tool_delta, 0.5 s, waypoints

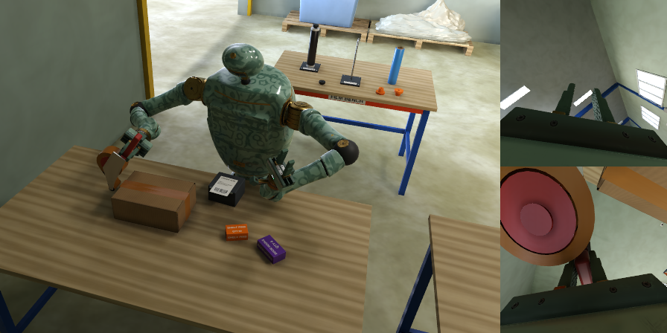R -424 920 1378, -26 2 -96, 80 57 -21, 22. L 152 754 1153, 14 -91 -39, 44 41 -80, 33. Base. Camera 1149, 3 57 82, 100 -5 0

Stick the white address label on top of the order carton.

R498499500500500499479 L518489433585490519500 B500500500
